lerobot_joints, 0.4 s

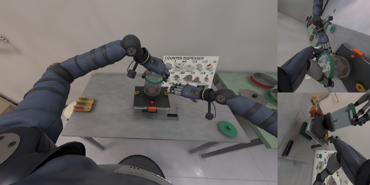R joints 66 54 -81 104 86 -30 -53, 565 -133 161, 49 11 -86, 6 99 15, 96, tips 15 -36 106, 21 130 107, 4 130 108, -13 131 104, -31 125 83. L joints 76 39 -65 111 79 -67 -22, 521 52 305, 34 2 -94, -11 99 -2, 96, tips 15 16 121, 21 -105 124, 4 -98 126, -12 -97 122, -28 -98 106. Torso joints 690. Base. Head 17 50. Camera 123 22 657, 61 19 -77, 29 -96 0
{"right_j1.pos": 65.6, "right_j2.pos": 53.8, "right_j3.pos": -81.3, "right_j4.pos": 103.6, "right_j5.pos": 86.3, "right_j6.pos": -30.2, "right_j7.pos": -52.5, "right_grip.pos": 100, "right_thumb_x.pos": 15.3, "right_thumb_y.pos": -36.4, "right_thumb_z.pos": 106.5, "right_index_x.pos": 21.2, "right_index_y.pos": 129.9, "right_index_z.pos": 106.8, "right_middle_x.pos": 3.6, "right_middle_y.pos": 129.8, "right_middle_z.pos": 108.4, "right_ring_x.pos": -12.7, "right_ring_y.pos": 130.7, "right_ring_z.pos": 104.2, "right_little_x.pos": -30.8, "right_little_y.pos": 125.0, "right_little_z.pos": 83.5, "left_j1.pos": 75.9, "left_j2.pos": 39.3, "left_j3.pos": -64.9, "left_j4.pos": 111.0, "left_j5.pos": 78.9, "left_j6.pos": -66.9, "left_j7.pos": -21.8, "left_grip.pos": 100, "left_thumb_x.pos": 15.4, "left_thumb_y.pos": 16.1, "left_thumb_z.pos": 120.8, "left_index_x.pos": 20.7, "left_index_y.pos": -105.2, "left_index_z.pos": 124.4, "left_middle_x.pos": 4.3, "left_middle_y.pos": -98.2, "left_middle_z.pos": 126.4, "left_ring_x.pos": -12.4, "left_ring_y.pos": -96.9, "left_ring_z.pos": 122.4, "left_little_x.pos": -28.3, "left_little_y.pos": -97.9, "left_little_z.pos": 105.5, "t1.pos": 690.0, "forward.pos": 0.0, "left.pos": 0.0, "turn_left.pos": 0.0, "pan.pos": 16.9, "tilt.pos": 50.4}

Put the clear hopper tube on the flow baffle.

{"right_j1.pos": 62.6, "right_j2.pos": 62.0, "right_j3.pos": -78.5, "right_j4.pos": 103.9, "right_j5.pos": 98.3, "right_j6.pos": -34.0, "right_j7.pos": -66.7, "right_grip.pos": 100, "right_thumb_x.pos": 15.2, "right_thumb_y.pos": -23.1, "right_thumb_z.pos": 116.9, "right_index_x.pos": 21.2, "right_index_y.pos": 113.7, "right_index_z.pos": 119.5, "right_middle_x.pos": 3.6, "right_middle_y.pos": 113.4, "right_middle_z.pos": 121.1, "right_ring_x.pos": -12.7, "right_ring_y.pos": 115.0, "right_ring_z.pos": 116.9, "right_little_x.pos": -28.6, "right_little_y.pos": 110.3, "right_little_z.pos": 98.0, "left_j1.pos": 75.7, "left_j2.pos": 39.1, "left_j3.pos": -65.0, "left_j4.pos": 110.6, "left_j5.pos": 78.7, "left_j6.pos": -66.7, "left_j7.pos": -22.0, "left_grip.pos": 100, "left_thumb_x.pos": 15.4, "left_thumb_y.pos": 18.3, "left_thumb_z.pos": 119.6, "left_index_x.pos": 20.7, "left_index_y.pos": -106.6, "left_index_z.pos": 124.2, "left_middle_x.pos": 4.2, "left_middle_y.pos": -100.4, "left_middle_z.pos": 126.3, "left_ring_x.pos": -12.5, "left_ring_y.pos": -98.9, "left_ring_z.pos": 122.4, "left_little_x.pos": -28.3, "left_little_y.pos": -99.9, "left_little_z.pos": 104.5, "t1.pos": 690.0, "forward.pos": 0.0, "left.pos": 0.0, "turn_left.pos": 0.0, "pan.pos": 16.9, "tilt.pos": 50.4}
